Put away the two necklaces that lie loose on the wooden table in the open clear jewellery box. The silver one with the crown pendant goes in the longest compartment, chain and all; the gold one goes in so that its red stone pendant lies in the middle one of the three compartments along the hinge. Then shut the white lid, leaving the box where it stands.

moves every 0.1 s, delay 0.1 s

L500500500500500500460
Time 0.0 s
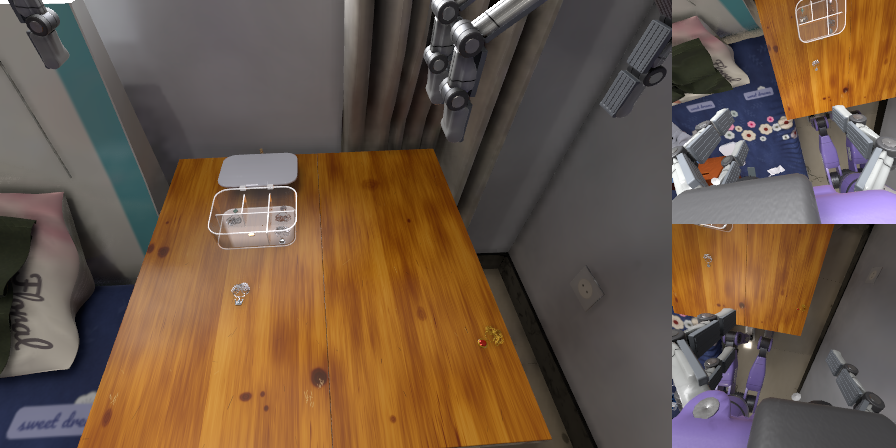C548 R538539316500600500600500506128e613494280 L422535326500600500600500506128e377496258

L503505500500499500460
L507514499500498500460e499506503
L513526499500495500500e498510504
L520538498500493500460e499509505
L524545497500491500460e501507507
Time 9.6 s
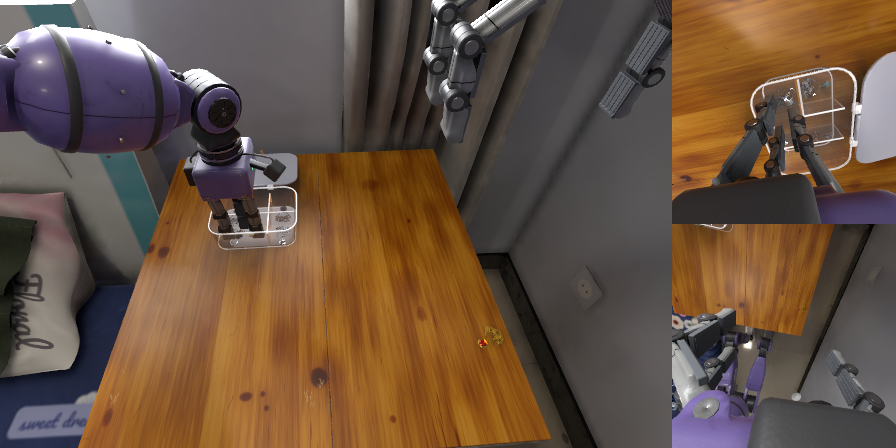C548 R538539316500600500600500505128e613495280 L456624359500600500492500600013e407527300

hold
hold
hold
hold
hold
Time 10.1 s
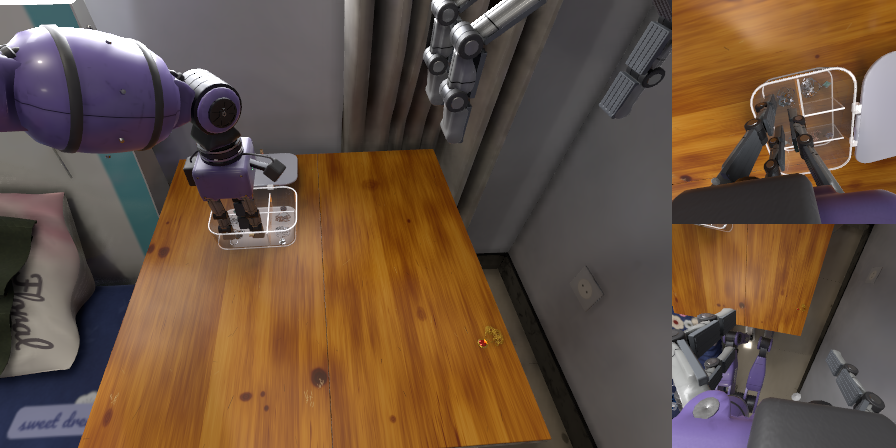C548 R538539316500600500600500505128e613495280 L456624359500600500492500600013e407527300

hold
hold
hold
R500502500500500500460 L500499500
R502509499500501500460 L500491500
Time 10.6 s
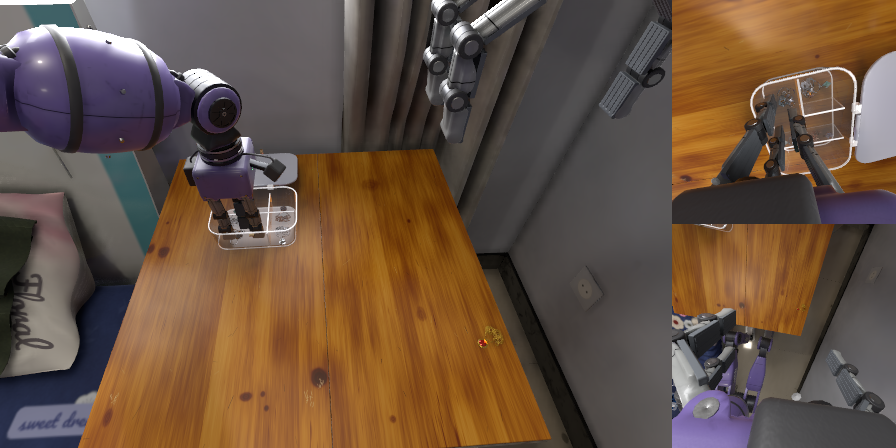C548 R538539316500600500600500505128e613495280 L456624359500600500492500600013e407527300

R505520497500502500460 L499480499500500500519
R508534494500502500460 L496467497e492480494
R510546492500503500460 L490459494e487474489
R512550492500505500460 L480461488
R512550492500505500460 L471467482
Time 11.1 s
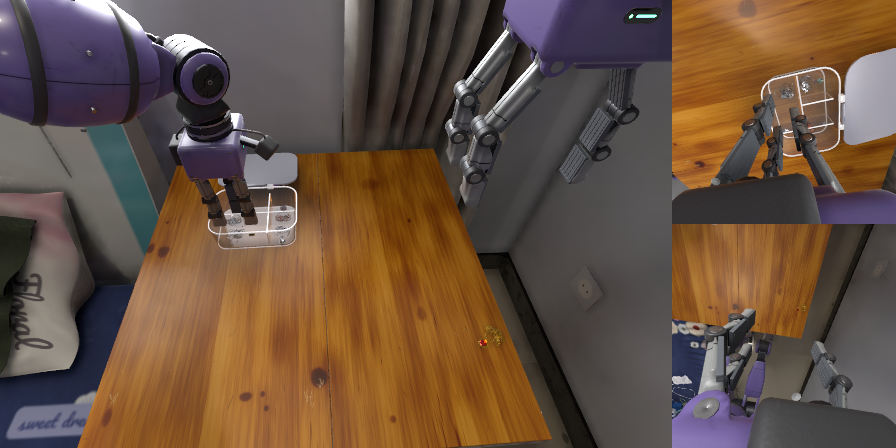C548 R541554313500600500600500502088e617499278 L454610358500600501492499600025e403519297

R511550492500505500460 L465473478
R511550493500505501461 L464475477
R511550492500505501500e508512492 L463478476
R511551492500506500500e506510495 L462480476
R510550493501505500500 L466483479
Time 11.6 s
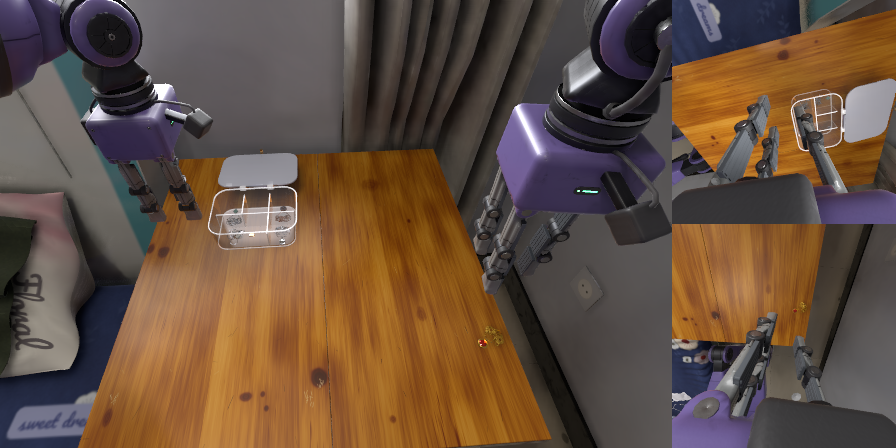C548 R548582309500600500600500492033e623508273 L436594346500600501492499600032e386511281

R510550493501505500500 L472487483e483492474
R510551494500505500500 L481492488
R509550494500505500500 L489495493
R507545495500504500500 L494499497
R505536497500503500500 L498499499
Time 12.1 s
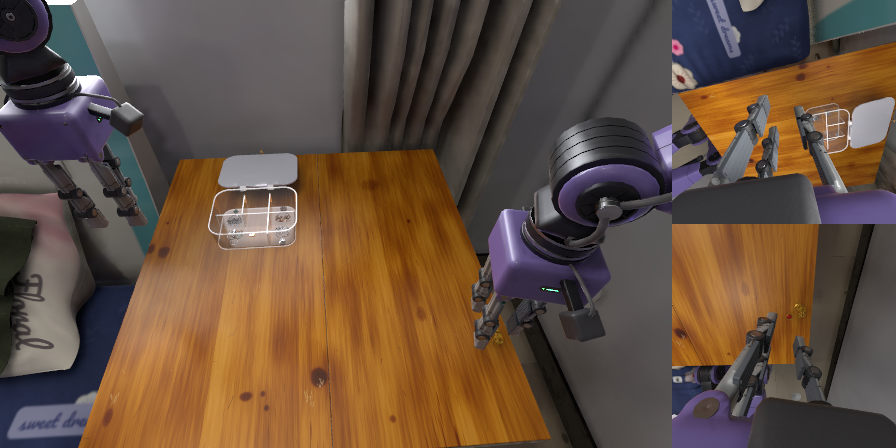C548 R553611306500600500598500482033e624516275 L423588338500600501492499600032e378509268

R503525499
R501515500501501501500 L500500500
R500506500
R500501499500500500500
R500500500
